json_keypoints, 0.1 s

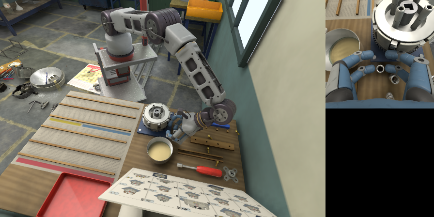R 923 39 32, -39 -54 -75, -81 59 0, 23, tips 18 -20 131, 18 19 130, -18 19 131, -18 -19 130. Camera 1223 -175 626, -56 31 -77, 43 90 5
{"arm": {"points": [969.9, 103.7, 121.9, 940.4, 26.8, 32.1, 906.0, 51.8, 32.1], "thumb": [18.4, -19.5, 131.0], "index": [18.4, 19.1, 130.4], "middle": [-18.4, 19.4, 130.5], "ring": [-18.4, -18.9, 130.4]}}

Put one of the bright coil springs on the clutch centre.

{"arm": {"points": [969.8, 103.7, 122.0, 936.1, 29.8, 32.2, 910.1, 48.7, 32.1], "thumb": [18.4, -13.6, 131.0], "index": [18.4, 14.1, 130.4], "middle": [-18.4, 14.5, 130.5], "ring": [-18.4, -14.0, 130.4]}}
